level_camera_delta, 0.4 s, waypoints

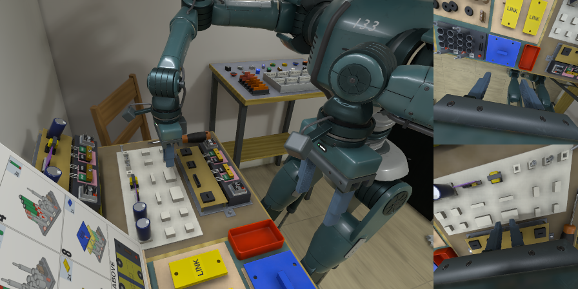R -95 459 599, 1 100 0, -35 0 94, 17. L 177 318 328, 0 100 0, -35 0 94, 62. Base. Camera 534, 4 56 83, 100 -6 0

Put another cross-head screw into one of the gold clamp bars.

R390513535500500501500 L500500500500500500500 B500500500
